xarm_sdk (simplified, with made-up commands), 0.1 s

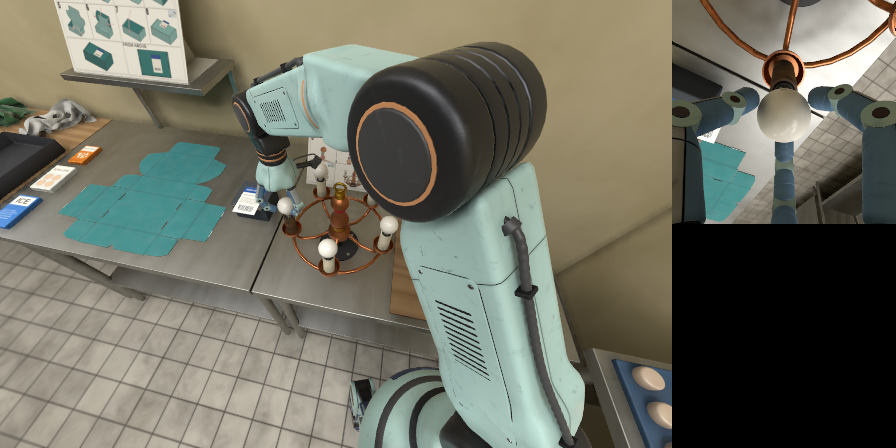R 461 305 1067, 0 -1 -100, -96 28 0, 46, tips 0 -31 146, 27 15 146, -27 16 146. Base. Head -4 54. Camera 43 205 1547, 59 -4 -81, -7 -100 0
arm.set_servo_cartesian([461.3, 305.0, 1067.1, 179.8, -0.4, -106.5])
arm.set_gripper_position(275)
arm.move_thumb(0.0, -31.0, 145.8)
arm.move_index(26.9, 15.1, 146.3)
arm.move_middle(-26.7, 15.7, 146.0)
base.move(0.0, 0.0, 0.0)
head.move(-4.0, 54.0)

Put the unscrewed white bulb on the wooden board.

arm.set_servo_cartesian([461.5, 304.8, 1067.4, 179.8, -0.4, -130.5])
arm.set_gripper_position(290)
arm.move_thumb(0.0, -31.1, 145.7)
arm.move_index(27.8, 16.0, 146.3)
arm.move_middle(-28.7, 16.7, 146.0)
base.move(-0.1, 0.0, 0.0)
